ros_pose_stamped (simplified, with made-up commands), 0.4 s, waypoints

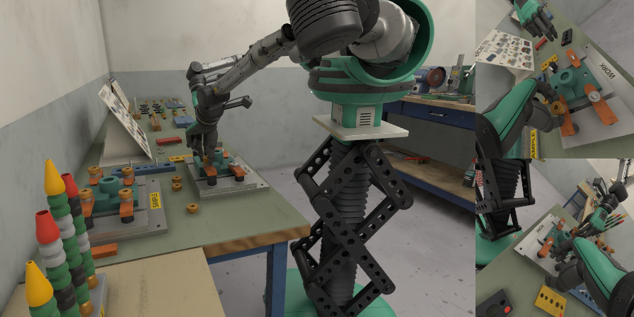R 441 -180 130, -1 1 -100, -35 94 1, 37, tips 15 21 124, 23 73 126, 6 73 125, -10 40 66, -22 39 60. L 438 78 97, 1 1 -100, -39 92 1, 33, tips 15 -23 125, 23 -71 126, 6 -71 125, -10 -40 66, -21 -39 60. Base. Camera 389 890 381, -5 -94 -33, -100 5 -1
right_pose: {position: {x: 0.4411, y: -0.1801, z: 0.1303}, orientation: {x: 0.177, y: -0.984, z: -0.004, w: 0.002}}
right_gripper: {position: 0.0375}
right_thumb: {thumb_x: 0.0146, thumb_y: 0.0207, thumb_z: 0.1241}
right_index: {index_x: 0.0235, index_y: 0.0731, index_z: 0.1257}
right_middle: {middle_x: 0.0059, middle_y: 0.0733, middle_z: 0.1251}
right_ring: {ring_x: -0.0101, ring_y: 0.0402, ring_z: 0.0658}
right_little: {little_x: -0.0218, little_y: 0.0388, little_z: 0.0596}
left_pose: {position: {x: 0.4377, y: 0.0781, z: 0.0971}, orientation: {x: -0.198, y: 0.980, z: 0.005, w: 0.004}}
left_gripper: {position: 0.0332}
left_thumb: {thumb_x: 0.0149, thumb_y: -0.0227, thumb_z: 0.1247}
left_index: {index_x: 0.0234, index_y: -0.0710, index_z: 0.1257}
left_middle: {middle_x: 0.0062, middle_y: -0.0708, middle_z: 0.1250}
left_ring: {ring_x: -0.0100, ring_y: -0.0404, ring_z: 0.0662}
left_little: {little_x: -0.0210, little_y: -0.0394, little_z: 0.0598}
base: {forward: 0.0000, left: 0.0000, turn_left: 0.000}

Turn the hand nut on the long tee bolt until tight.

right_pose: {position: {x: 0.4413, y: -0.1801, z: 0.1304}, orientation: {x: 0.177, y: -0.984, z: -0.004, w: 0.002}}
right_gripper: {position: 0.0376}
right_thumb: {thumb_x: 0.0148, thumb_y: 0.0211, thumb_z: 0.1242}
right_middle: {middle_x: 0.0059, middle_y: 0.0733, middle_z: 0.1250}
right_ring: {ring_x: -0.0101, ring_y: 0.0402, ring_z: 0.0660}
right_little: {little_x: -0.0211, little_y: 0.0395, little_z: 0.0587}
left_pose: {position: {x: 0.4366, y: 0.0777, z: 0.0967}, orientation: {x: -0.419, y: 0.908, z: 0.003, w: 0.005}}
left_gripper: {position: 0.0329}
left_thumb: {thumb_x: 0.0148, thumb_y: -0.0228, thumb_z: 0.1247}
left_middle: {middle_x: 0.0061, middle_y: -0.0709, middle_z: 0.1250}
left_ring: {ring_x: -0.0100, ring_y: -0.0405, ring_z: 0.0664}
left_little: {little_x: -0.0207, little_y: -0.0390, little_z: 0.0595}
base: {forward: 0.0001, left: -0.0001, turn_left: 0.000}
